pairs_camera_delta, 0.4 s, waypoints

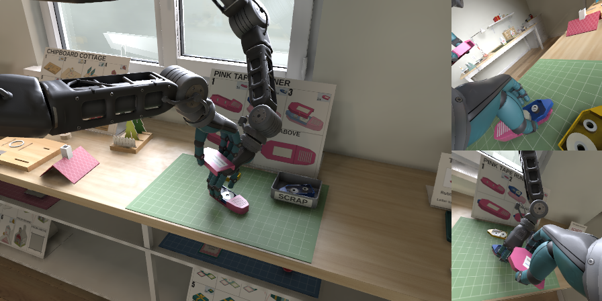R -29 13 798, -10 83 55, 75 -30 59, 45, tips 16 14 124, 21 74 125, 4 73 125, -13 72 121. L -10 106 965, -14 85 50, 76 -23 61, 46, tips 16 -14 124, 21 -76 126, 4 -76 125, -12 -75 121. Base. Camera 593, 2 -87 -48

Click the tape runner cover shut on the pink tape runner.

R: position x=-49 y=+21 z=+58 rotation rx=-4.1 ry=-2.2 rz=+0.2 grip=-15 thumb thumb_x=+1 thumb_y=+24 thumb_z=-5 index index_x=-1 index_y=-13 index_z=-2 middle middle_x=+0 middle_y=-6 middle_z=-2 ring ring_x=+1 ring_y=-3 ring_z=+0 | L: position x=+32 y=-10 z=-41 rotation rx=-0.5 ry=+0.5 rz=-1.9 grip=+10 thumb thumb_x=-1 thumb_y=+3 thumb_z=+0 index index_x=+0 index_y=-8 index_z=+0 middle middle_x=+0 middle_y=-7 middle_z=+0 ring ring_x=+0 ring_y=-8 ring_z=+0 | base forward=+0 left=+0 turn_left=+0.0
